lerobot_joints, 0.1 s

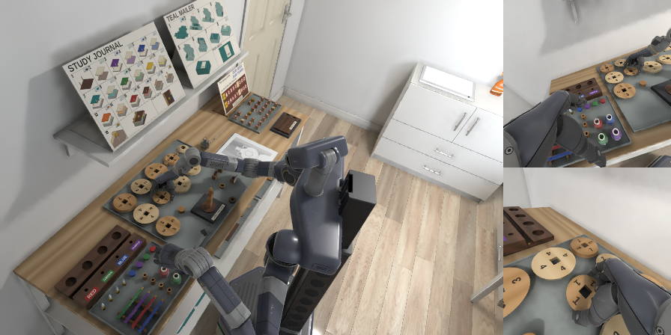R joints 32 54 -55 73 55 -63 20, 631 -108 26, -5 41 -91, 99 17 2, 48, tips 15 4 124, 15 91 125, 6 44 69, -9 40 61, -20 39 55. L joints 84 87 -63 111 101 -75 26, 423 259 208, -6 -34 -94, -98 18 0, 96, tips 15 12 123, 21 -106 124, 4 -106 125, -13 -107 122, -28 -104 102. Torso joints 475. Base. Camera 206 867 1321, 4 -71 -70, -97 -21 15
{"right_j1.pos": 31.6, "right_j2.pos": 54.2, "right_j3.pos": -54.7, "right_j4.pos": 73.1, "right_j5.pos": 55.0, "right_j6.pos": -63.4, "right_j7.pos": 20.1, "right_grip.pos": 50, "right_thumb_x.pos": 15.0, "right_thumb_y.pos": 4.3, "right_thumb_z.pos": 124.5, "right_index_x.pos": 14.9, "right_index_y.pos": 90.5, "right_index_z.pos": 125.4, "right_middle_x.pos": 6.3, "right_middle_y.pos": 43.9, "right_middle_z.pos": 68.5, "right_ring_x.pos": -9.5, "right_ring_y.pos": 39.7, "right_ring_z.pos": 60.9, "right_little_x.pos": -20.4, "right_little_y.pos": 39.1, "right_little_z.pos": 54.9, "left_j1.pos": 83.7, "left_j2.pos": 86.7, "left_j3.pos": -63.3, "left_j4.pos": 111.5, "left_j5.pos": 101.1, "left_j6.pos": -74.8, "left_j7.pos": 25.7, "left_grip.pos": 100, "left_thumb_x.pos": 15.1, "left_thumb_y.pos": 12.0, "left_thumb_z.pos": 123.1, "left_index_x.pos": 21.1, "left_index_y.pos": -105.7, "left_index_z.pos": 124.2, "left_middle_x.pos": 4.0, "left_middle_y.pos": -106.2, "left_middle_z.pos": 125.3, "left_ring_x.pos": -12.5, "left_ring_y.pos": -106.9, "left_ring_z.pos": 121.5, "left_little_x.pos": -28.1, "left_little_y.pos": -104.4, "left_little_z.pos": 102.2, "t1.pos": 475.1, "forward.pos": 0.0, "left.pos": 0.0, "turn_left.pos": 0.0}

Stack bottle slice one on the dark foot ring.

{"right_j1.pos": 31.6, "right_j2.pos": 54.2, "right_j3.pos": -54.7, "right_j4.pos": 73.2, "right_j5.pos": 55.0, "right_j6.pos": -63.4, "right_j7.pos": 20.1, "right_grip.pos": 35, "right_thumb_x.pos": 15.3, "right_thumb_y.pos": 16.9, "right_thumb_z.pos": 124.3, "right_index_x.pos": 15.8, "right_index_y.pos": 78.2, "right_index_z.pos": 126.3, "right_middle_x.pos": 6.3, "right_middle_y.pos": 43.9, "right_middle_z.pos": 66.5, "right_ring_x.pos": -9.5, "right_ring_y.pos": 39.8, "right_ring_z.pos": 58.6, "right_little_x.pos": -20.5, "right_little_y.pos": 39.1, "right_little_z.pos": 53.2, "left_j1.pos": 83.7, "left_j2.pos": 86.7, "left_j3.pos": -63.3, "left_j4.pos": 111.5, "left_j5.pos": 101.1, "left_j6.pos": -74.8, "left_j7.pos": 25.7, "left_grip.pos": 100, "left_thumb_x.pos": 15.1, "left_thumb_y.pos": 12.0, "left_thumb_z.pos": 123.1, "left_index_x.pos": 21.1, "left_index_y.pos": -105.7, "left_index_z.pos": 124.2, "left_middle_x.pos": 4.0, "left_middle_y.pos": -106.2, "left_middle_z.pos": 125.3, "left_ring_x.pos": -12.5, "left_ring_y.pos": -106.9, "left_ring_z.pos": 121.5, "left_little_x.pos": -28.1, "left_little_y.pos": -104.4, "left_little_z.pos": 102.2, "t1.pos": 475.1, "forward.pos": 0.0, "left.pos": 0.0, "turn_left.pos": 0.0}
